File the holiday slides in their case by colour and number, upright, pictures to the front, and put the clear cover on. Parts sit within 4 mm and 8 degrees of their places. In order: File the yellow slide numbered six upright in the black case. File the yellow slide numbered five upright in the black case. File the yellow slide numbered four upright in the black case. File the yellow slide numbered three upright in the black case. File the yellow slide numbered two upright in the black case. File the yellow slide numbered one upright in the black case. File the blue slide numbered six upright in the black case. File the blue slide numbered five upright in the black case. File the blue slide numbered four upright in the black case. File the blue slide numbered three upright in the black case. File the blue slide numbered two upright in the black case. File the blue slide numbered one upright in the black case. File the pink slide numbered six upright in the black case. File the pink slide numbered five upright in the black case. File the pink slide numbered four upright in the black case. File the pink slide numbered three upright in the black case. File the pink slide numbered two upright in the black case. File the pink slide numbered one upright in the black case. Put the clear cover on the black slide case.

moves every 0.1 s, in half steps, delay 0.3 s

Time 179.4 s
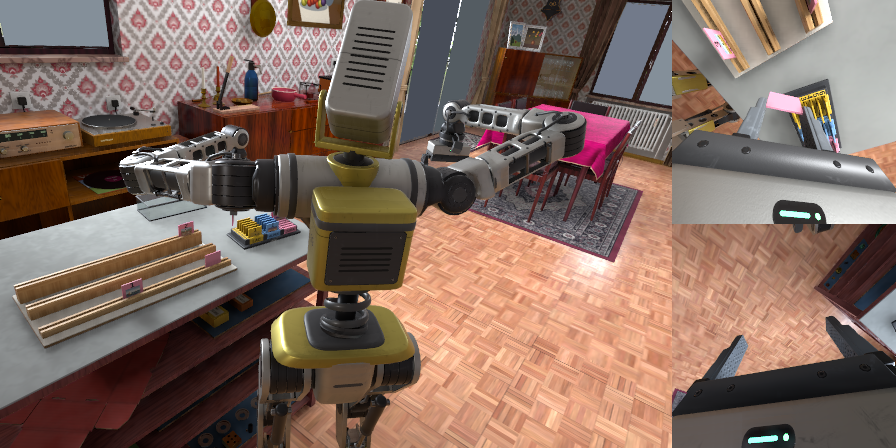C526 R588601542500600500402500482110e632543485 L439634538501600492491508599047e399589484

L537500547500538500500
L537500547500538500500
L537500545498538500500
L537500545498538500500
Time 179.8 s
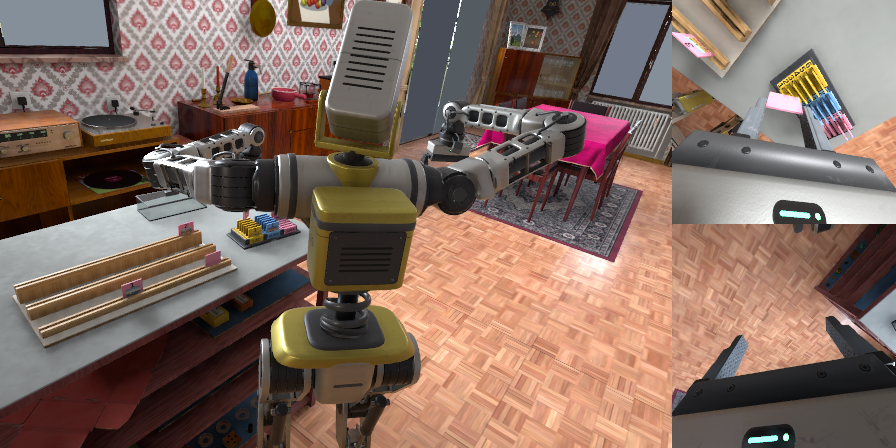C526 R588601542500600500402500482110e632543485 L447634548498600491519509598047e408588494

L537500545500538500500
L537504547500538502500
L540506551500538502500
L549516560500534500500
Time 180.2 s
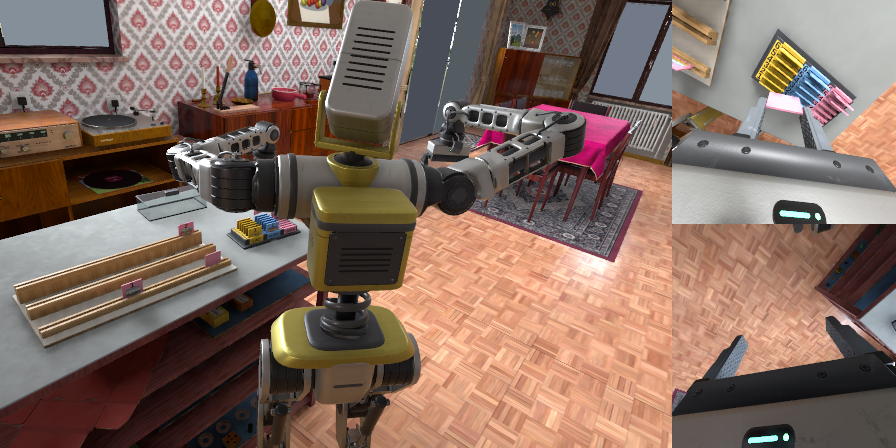C526 R588601542500600500402500482110e632543485 L455634558495599490546511588047e418587504

L552526565500530500500
L542536553500520502500
L527544534
L512544516502502500500
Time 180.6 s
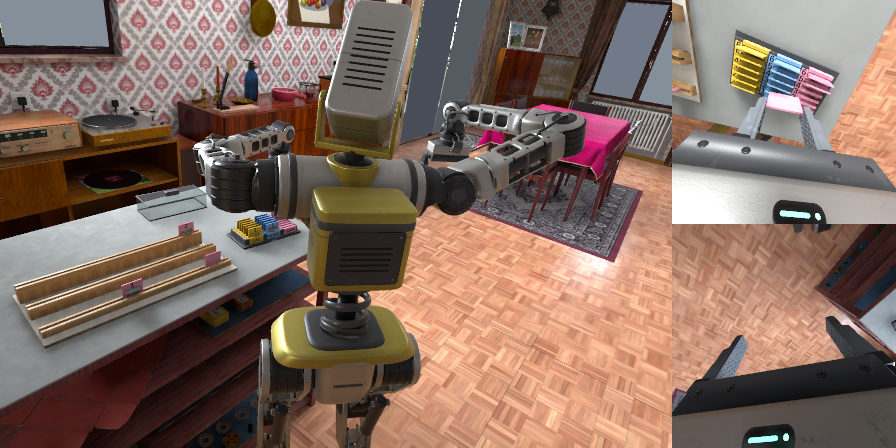C526 R588601542500600500402500482110e632543485 L463635567492599491566512574047e433585511

L503536506
L500528500
L500522500
L500514500
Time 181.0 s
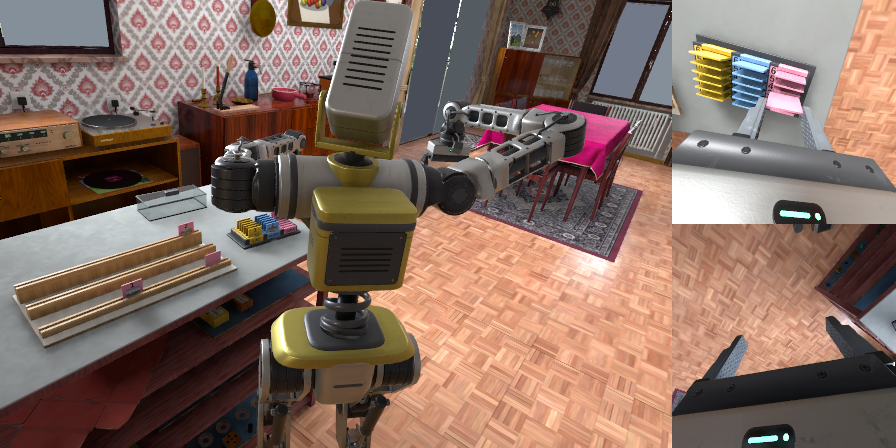C526 R588601542500600500402500482110e632543485 L471644577491599492574513566047e449586515

hold
hold
hold
L500502500
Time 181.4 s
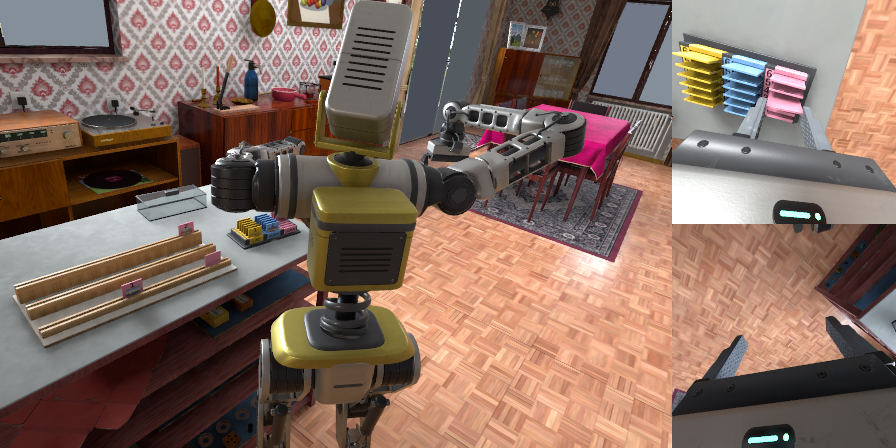C526 R588601542500600500402500482110e632543485 L471649577491599492575512566047e450589515

L498504500
L500508500
L502510502
L503510504
L502512502
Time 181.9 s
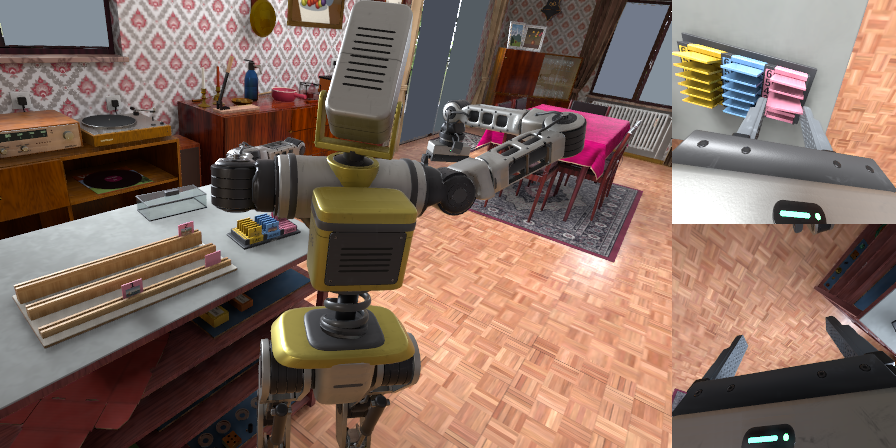C526 R588601542500600500402500482110e632543485 L471650577491599492575512566047e450589515

L500516502503500495500
L500502502500500500500
L500502502
hold
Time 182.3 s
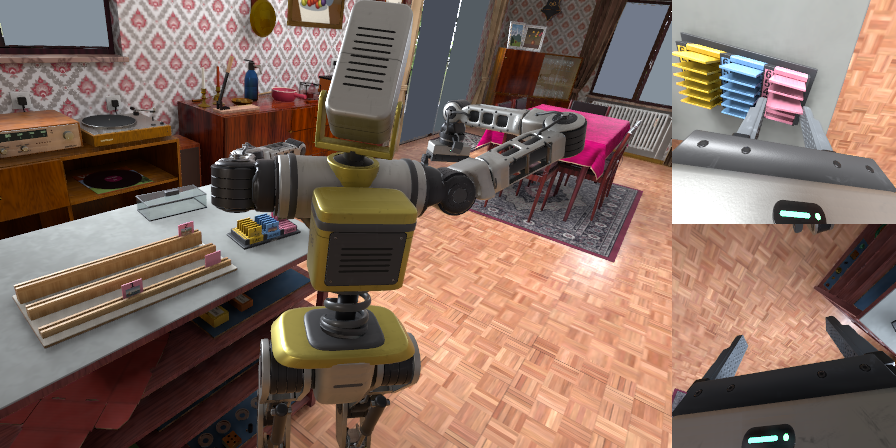C526 R588601542500600500402500482110e632543485 L471651577490599492574513566047e452589515

hold
hold
hold
L500494500
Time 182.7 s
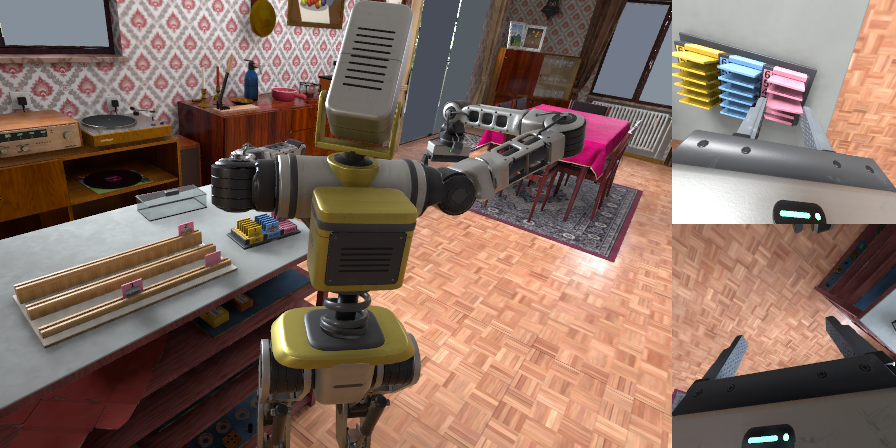C526 R588602542500600500402500482110e632543485 L471651578490599492574513566047e452589515

L498490500
L498490500500500498500
L498494498
hold
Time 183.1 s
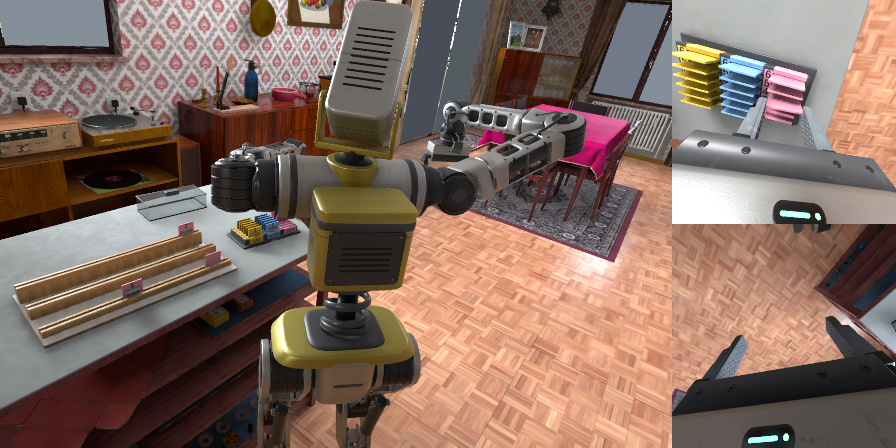C526 R588601542500600500402500482110e632543485 L471650578490599492574513566047e452589515

hold
L500500500
hold
hold
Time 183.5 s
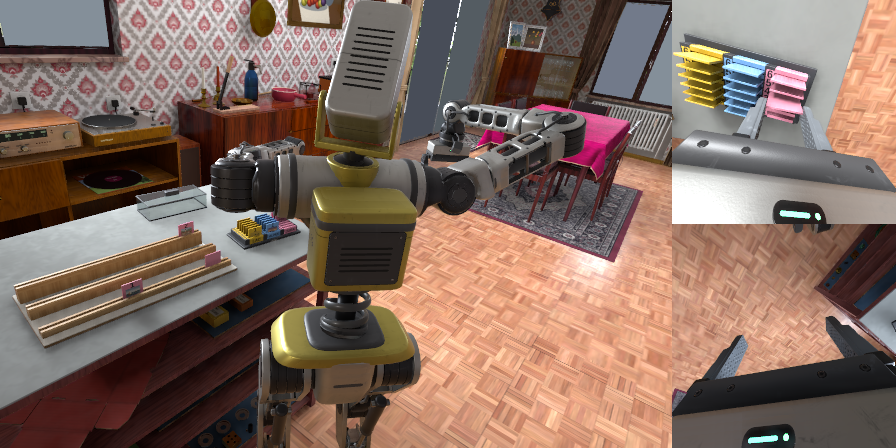C526 R588601542500600500402500482110e632543485 L471649577491599492574513566047e450589515

L502498500
L502494500502498500500
hold
L500502500
L502508500
L502510502
L502510502
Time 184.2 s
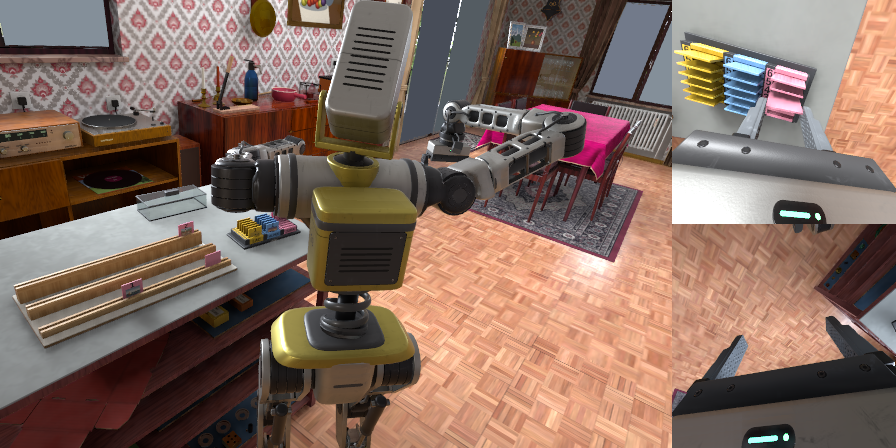C526 R588601542500600500402500482110e632543485 L471649577491599492574512566047e450588515

L502512502
L498512500504500497500
L498510498505500493500
L498510498507500491500
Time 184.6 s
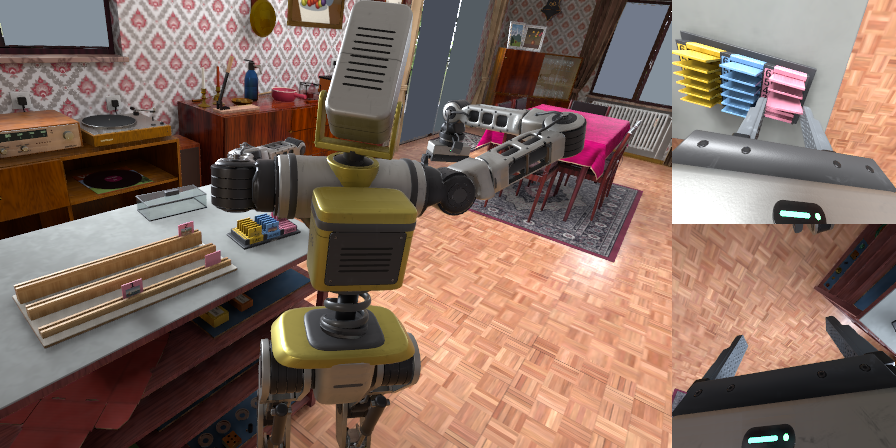C526 R588601542500600500402500482110e632543485 L471650578491599492574512566047e451589515

L498510498507500493500
L498510498507500493500
L498510498505500493500
L498508498505500493500
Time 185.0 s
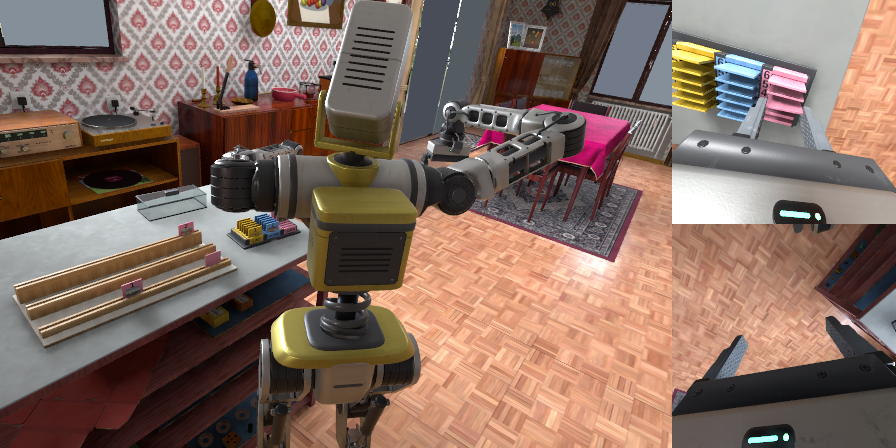C526 R587601542500600500402500482110e632543485 L471653577495600495574507567047e446591514

hold
hold
hold
L500500500500500500510
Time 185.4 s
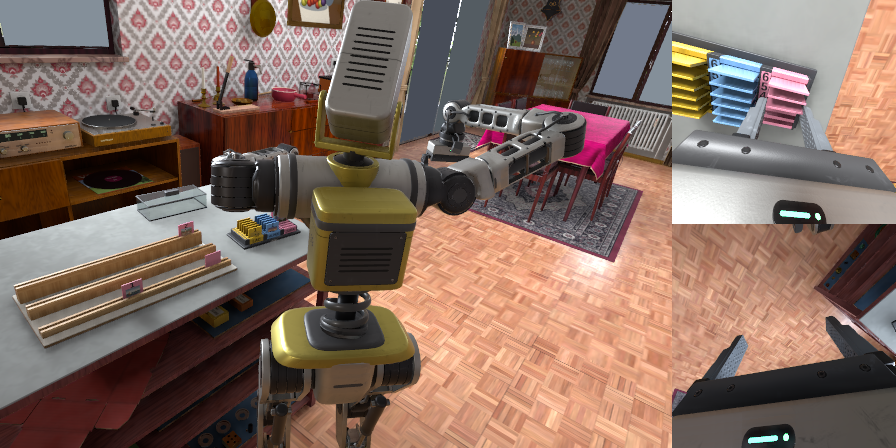C526 R588601542500600500402500482110e632543485 L471655577499600499574501567047e441594512

L500500500500500500506
hold
hold
hold
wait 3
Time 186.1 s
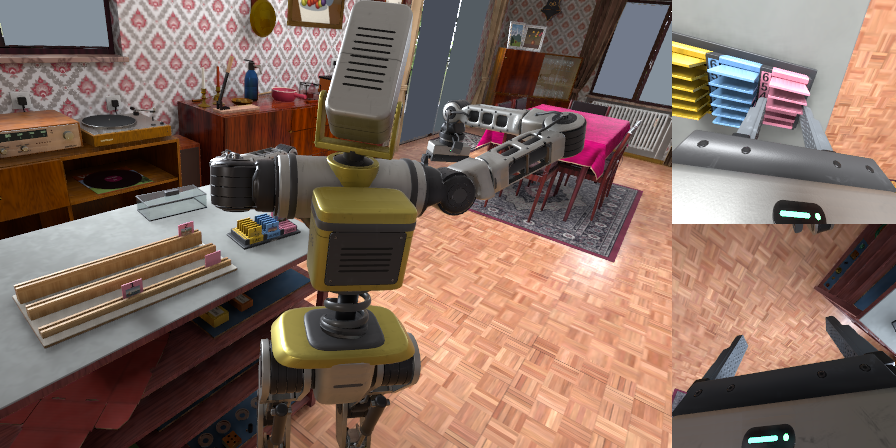C526 R588601542500600500402500482110e632543485 L471655577500600500574500567047e440594512

L500494500
L500480500
L495462495
L489450481
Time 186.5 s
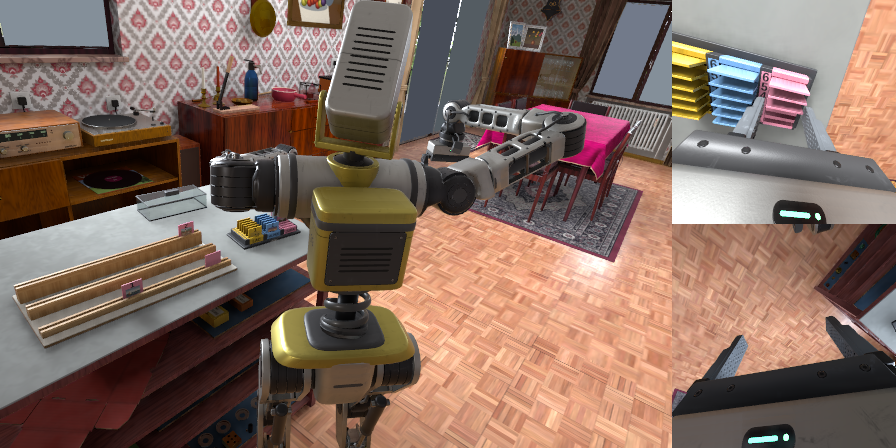C526 R588601542500600500402500482110e632543485 L471655577500600500575500567053e440594512

L478452461
L464462432500498500500
L453476410498496500509e399498448
L447488403498496500500
